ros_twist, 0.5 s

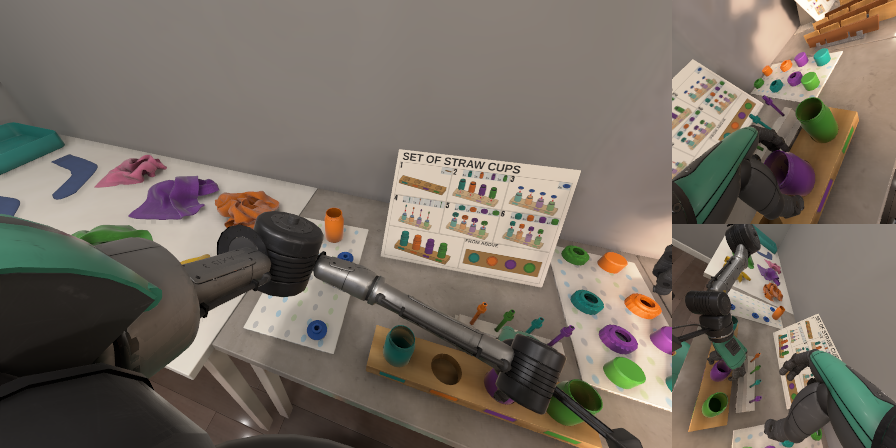R 433 -272 323, 3 0 -100, 38 92 1, 65, tips 15 7 125, 24 87 126, 7 86 125, -10 40 66, -21 39 60. L 370 -158 80, -1 0 -100, -92 38 1, 65, tips 15 -7 124, 24 -86 125, 6 -87 125, -10 -40 65, -21 -39 59. Base. Head 28 42. Camera 80 38 614, 64 34 -69, 46 -89 -1

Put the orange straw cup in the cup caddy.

right_twist: {linear: {x: 0.000, y: 0.000, z: 0.000}, angular: {x: 0.00, y: 0.00, z: 0.00}}
right_gripper: {position: 0.065}
right_thumb: {thumb_x: 0.000, thumb_y: 0.000, thumb_z: 0.000}
right_index: {index_x: 0.000, index_y: 0.000, index_z: 0.000}
right_middle: {middle_x: 0.000, middle_y: 0.000, middle_z: 0.000}
right_ring: {ring_x: 0.000, ring_y: 0.000, ring_z: 0.000}
right_little: {little_x: 0.000, little_y: 0.000, little_z: 0.000}
left_twist: {linear: {x: 0.013, y: 0.030, z: 0.125}, angular: {x: 0.00, y: 0.00, z: 0.00}}
left_gripper: {position: 0.076}
left_thumb: {thumb_x: 0.000, thumb_y: 0.010, thumb_z: 0.000}
left_index: {index_x: 0.000, index_y: -0.013, index_z: 0.000}
left_middle: {middle_x: 0.000, middle_y: -0.012, middle_z: 0.000}
left_ring: {ring_x: 0.000, ring_y: 0.000, ring_z: 0.000}
left_little: {little_x: 0.000, little_y: 0.000, little_z: 0.000}
cmd_vel: {linear: {x: 0.000, y: 0.000}, angular: {z: 0.000}}
head: {pan: 0.00, tilt: 0.00}
